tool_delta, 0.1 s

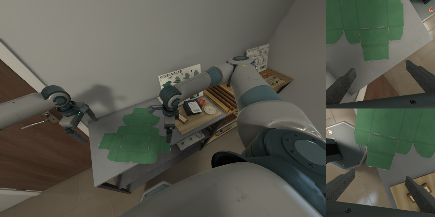R 30 551 313, 0 100 0, 0 0 100, 128. L -415 552 312, 0 100 0, 0 0 -100, 128. Base. Head -26 49. Camera 742, 0 76 65, 100 0 0

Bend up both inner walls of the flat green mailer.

R500500500500500500500 L500500500500500500500 B507526470
